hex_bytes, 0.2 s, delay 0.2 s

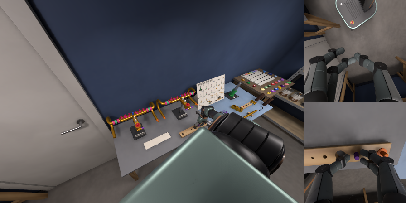R 438 851 488, 7 100 3, 90 -7 43, 23, tips 0 -21 145, 12 20 147, -12 19 146. L -300 750 -132, 3 100 0, 4 0 -100, 8, tips 0 6 144, 12 -33 146, -12 -5 145. Base. Head -38 47. Camera 1693, 0 73 68, 100 0 0

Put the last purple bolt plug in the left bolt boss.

8077F4800800800800D0A800800800800800800800800800800800800800800800F1E800800800800800800800800800800800800800800
